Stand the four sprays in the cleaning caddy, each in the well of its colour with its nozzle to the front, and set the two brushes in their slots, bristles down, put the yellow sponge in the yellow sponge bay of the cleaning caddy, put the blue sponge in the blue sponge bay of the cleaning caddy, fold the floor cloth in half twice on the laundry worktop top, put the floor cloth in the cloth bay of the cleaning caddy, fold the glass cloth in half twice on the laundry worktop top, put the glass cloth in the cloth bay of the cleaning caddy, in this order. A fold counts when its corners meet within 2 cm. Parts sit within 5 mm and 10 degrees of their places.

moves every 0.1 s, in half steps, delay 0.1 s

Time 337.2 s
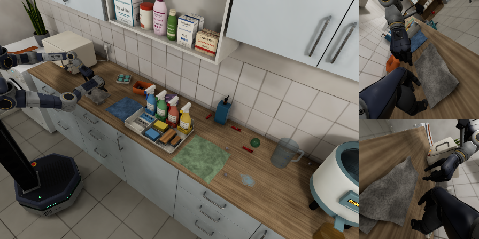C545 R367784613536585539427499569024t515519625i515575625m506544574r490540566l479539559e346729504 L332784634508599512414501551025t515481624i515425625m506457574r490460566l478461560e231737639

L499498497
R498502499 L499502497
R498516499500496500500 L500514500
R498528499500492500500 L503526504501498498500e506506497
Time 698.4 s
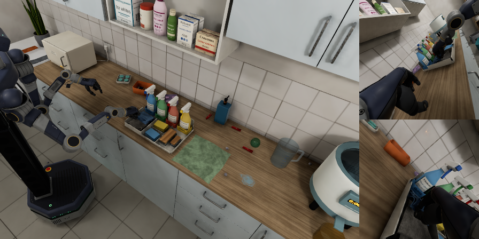C545 R439786536535593513556468577000t515541625i516553626m506543574r490540566l479539560e367748442 L366765575543590499410543502028t515483624i515424626m506457574r490460566l479461559e274780544

Ri501497499
Rt501510497i501492497m500500499r500500499l500500499
Rt502515495i502487495m500500497r500500497l501500497
Rt502520493i503483493
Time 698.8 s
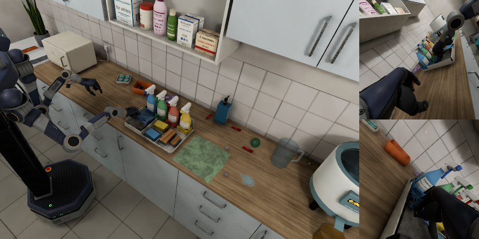C545 R439786536535593513556468577000t514541626i517551626m506543574r490540566l479539560e367748442 L366765574543590499410543502028t515483624i515424626m506457574r490460566l479461559e274780544

Rm500500497r500500497
Rm500500497r500500497l501500497
Rm500500497
Rm500500497r500500497
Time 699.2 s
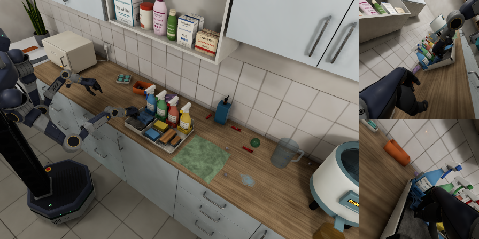C545 R439786537535593513556468577000t513540626i517548624m506543570r490540562l479539556e367748442 L366765574543590499410543502028t515483624i515424626m506457574r490460566l479461559e274780544

Rm500500497r500500497l500500498
Rm500500497l500500498
Rm500500497r499501498l500501498
Rm500500497r499501498
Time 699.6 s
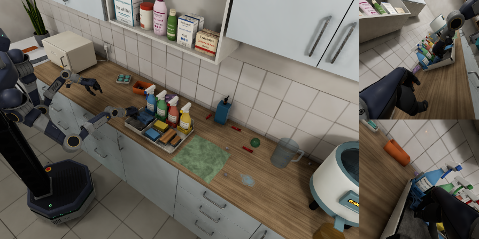C545 R439786537535593513556468577000t513540626i517548624m506543566r491540559l479539553e367748442 L366765574543590499410543502028t515483624i515424626m506457574r490460566l479461559e274780544

Rm500501498l500501499
Rr500501499l500501499
Rm500501499
Rr500501499l500501499
Rr500501499
Rr500501499
Rr500501499
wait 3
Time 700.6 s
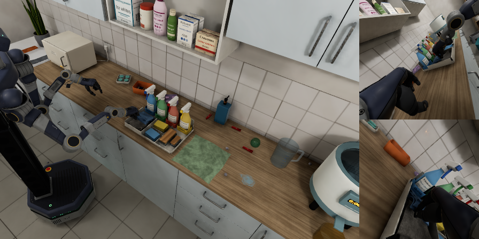C545 R439786536535593513556468577000t513540626i517548624m506545563r490543556l478541551e367748442 L366765574543590499410543502028t515483624i515424626m506457574r490460566l479461559e274780544

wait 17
R494488495
R489476487
R483462480
R480452474501500503500
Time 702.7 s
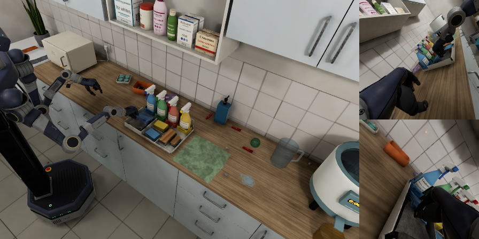C545 R438783535535593513556468577000t513540626i517548624m506545563r490543556l478541551e367748441 L367765575543590499410543502028t515483624i515424626m506457574r490460566l479461559e274780544

R483444464502498510500
R486442459502494517500
R490452463503494520500t502505499i500503501m500500501r500500501l500500501e514458469
R494464472502494517500t502502498i500504501m500499505r500499504l501499504
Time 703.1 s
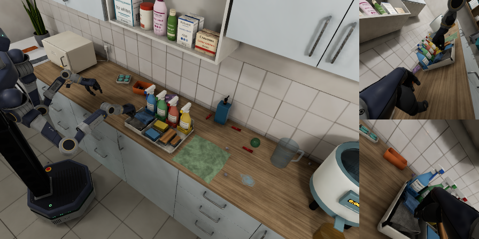C545 R435772528529595515556471577000t513540626i517548624m506545563r490543556l478541551e367744433 L366765574543590499410543502028t515483624i515424626m506457574r490460566l479461559e274779544

R497480485501496512500t501502498m500499508r500498507l501498506
Rt501504498i501497499m500499508r500498507l501498506
Rt501506498i501494498m500500504r500499503l500499503
Rm500500499l500501500
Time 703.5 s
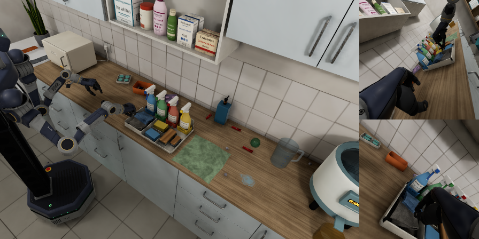C545 R434768524520597516557475579000t514541625i517552626m506543571r490540563l479539557e368739430 L367765574543590499410543502028t515483624i515424626m506457574r490460566l479461559e274780543

Rr500501498l500501498
hold
R497500501502502501500m500500499 L499500502
R495508506503508508500t501505498i500496499 L505502503501502498500
R491520513502516517500 L513504505499506497500
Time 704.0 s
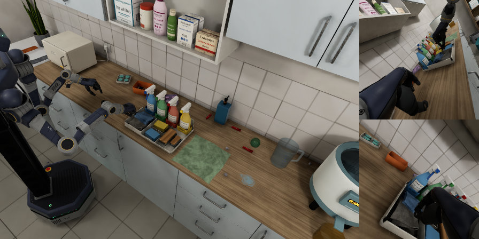C545 R434768524520597517557475578000t514541625i518552625m506543569r490541561l479540555e368739430 L367765575543590499410543502028t515483624i515424626m506457574r490460566l479461559e274780543

R487532520505524525500 L524508506498510495500
R485542524507530533500 L534512509499512493500
R485544524508532536500 L541516512499512493500
R483544523507532533500 L545516512497514492500
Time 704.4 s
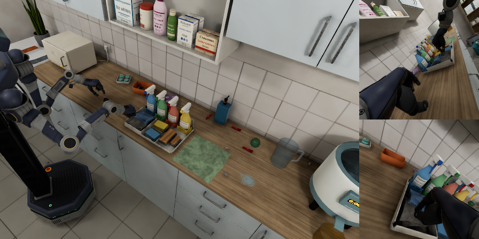C545 R431775528504598519573484566000t514541624i517552626m506544569r490541561l479540555e369742435 L372767576546589496411546508028t515483624i515424626m506457574r490460566l479461559e280778542

R485540519505524525500t501505498i501497498e500510525 L548516512497516492500
R488536514504516518500e500508518 L548516512498516490500
R492532507e497510510 L547516513498516490500
R491530504501502503500 L547516513497516492500
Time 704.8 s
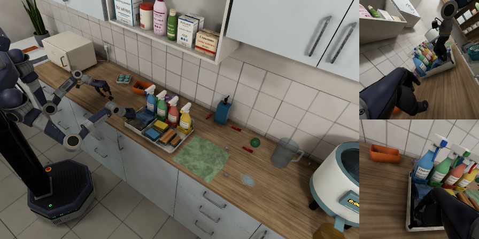C545 R428784533488596524586498551000t514541624i518552625m506544569r490541561l479540555e369745441 L384770578550586489416551517028t515483624i515424626m506457574r490460566l479461559e290775541

R495524502i500497499 L548516512497516492500
R496520500t500503499 L548516512498516490500
R496518500 L547516513498516490500
R498516499 L545518512497514492500
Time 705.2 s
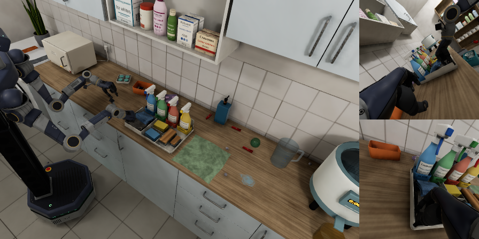C545 R427790533487596525587499550000t514542624i518553625m506544569r490541561l479540555e368747442 L395774580553582481422557526028t515483624i515424626m506457574r490460566l479461559e302771545

R500508496t501510498i501491497 L537522511497512492500
R501500494t502514497i502487496m500501498r499500498l500500498 L529530509499510493500
R503496490t502512498i502489497m500500497r499500497 L521534504500508496500
R503496490i501489496m500500497l500501498 L511534501e513490509
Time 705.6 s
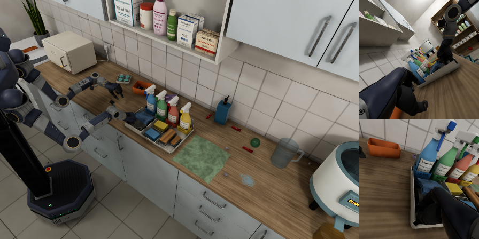C545 R427793532487596525587499550000t513543624i518552625m506544568r490541561l479540555e367749441 L404780583556579474428561533028t515483624i515424626m506457574r490460566l479461559e309766551

R503498490t502512496i500488495m500500497r500501498l500501498 L504528502
R502498492t502514496i500486495m500501498r500501498 L500520500501500498500
R500498496t503515495i501486494m500501498l500501498 L496512500
R498496499r500501498
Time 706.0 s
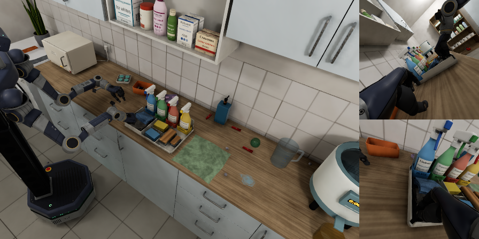C545 R428792530487596525587499550000t513543625i519552626m506544564r490542558l478541552e367748440 L406786583556578473430562535028t515483624i515424626m506457574r490460566l479461559e311766552

R495490502t503516495i500484493 L497498501
R494478503t503517494i498484493m500500499r500501499
R495462502
R498448499498500499500i503483493
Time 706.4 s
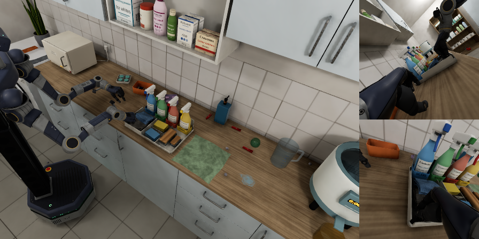C545 R428790531487596525587499550000t511543625i517551625m506545563r490543556l478542551e367748440 L406787583556578473430562535028t515483624i515424626m506457574r490460566l479461559e310766552

R505442494495494493500e521466495
R515438490491484486500
R523442487487474482500
R525448486484470478500t504499500i498500500m500499502r500499502l501499502
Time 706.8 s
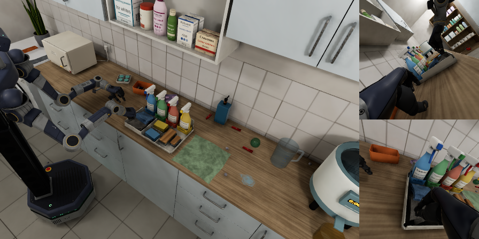C545 R430778529491597520584496555000t511545625i519551626m506545563r490543556l478542551e370742439 L406787583556578473430562535028t515483624i515424626m506457574r490460566l479461559e310766552

R523458487485474481500m500499506r500498505l501498504
R515470490488480485500m500499508r500498507l501498506
R505482496t503503499i500496499m500499507r500499506
R500494500499496497500m500500504l500499503
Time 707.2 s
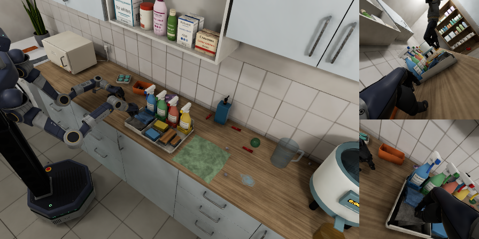C545 R436769526502600509571493570000t513541625i517552626m506544568r490541560l478540555e374735439 L406787583556578473430562535028t515483624i515424626m506457574r490460566l479461559e310766552

R498498499t502504498
hold
hold
Rt503505499i501496499m500500499l501500500
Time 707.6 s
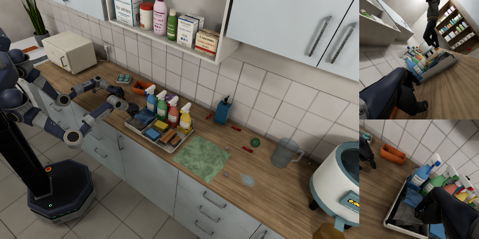C545 R436769526503600508569492572000t512541625i517552626m506544572r490541564l478539558e374734438 L406787583556578473430562535028t515483624i515424626m506457574r490460566l479461559e310766552

Rt503506498m500500498r500500499l501501499
Rt503505498r500500498
Rl500500498
Rm500500499l500500499
Rm500500499r500500499l500500499
R495502497t502501500i500501500
R489506494501498498500t501485502i498517503m500500502r500500502l500500502
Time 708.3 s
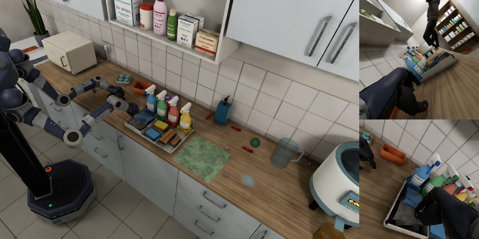C545 R436769526503600508569492572000t513541624i518551626m506544570r490541562l479540556e374734438 L406787583556578473430562535028t515483624i515424626m506457574r490460566l479461559e310766552

R485508490502496496500t502473501i498530502m500500504r500499503l500500502
R482510486500494496500t502468500i498533501m500500504r500499503
R483512484499494497500t501477498i499525498m500500503r500500502l500500502
R483512484501494498500i499517497r500500502e489508483
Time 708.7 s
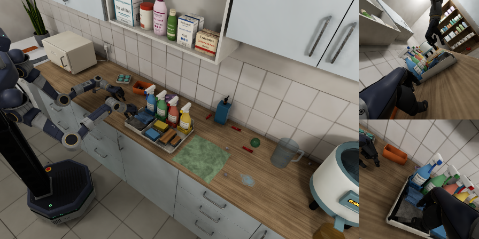C545 R434771524505599509567490574026t514518626i516574629m506544573r490540564l478540558e372737435 L406787583556578473430562535028t515483624i515424626m506457574r490460566l479461559e310766552

R482512486502494496500i500506498e487510482
R482512486502494496500i500501499r500500501l501499501e488512485
R484512487502494496500t500500501
R482512486501494498500
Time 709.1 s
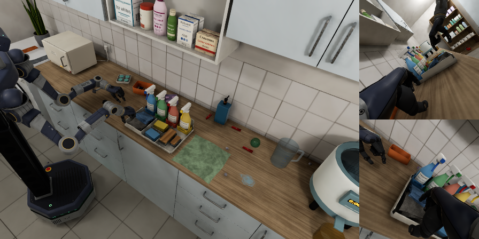C545 R431773521506599510564488576044t515506624i515588626m506544574r490540566l478540559e368740431 L406787583556578473430562535028t515483624i515424626m506457574r490460566l479461559e310766552

R484512487501494498500
R483512489501496498500
R487512491501496498500
R490514493
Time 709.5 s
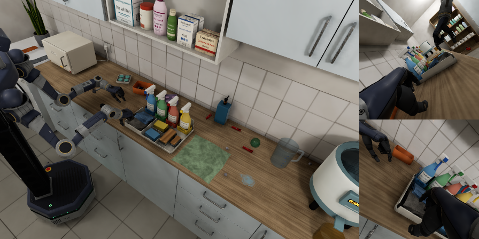C545 R427777518508599511560486579044t515507625i515587626m506544574r490540566l479539560e365743428 L406787583556578473430562535028t515483624i515424626m506457574r490460566l479461559e310766552

R491516495501498498500
R493516496
R495516497
R496516498
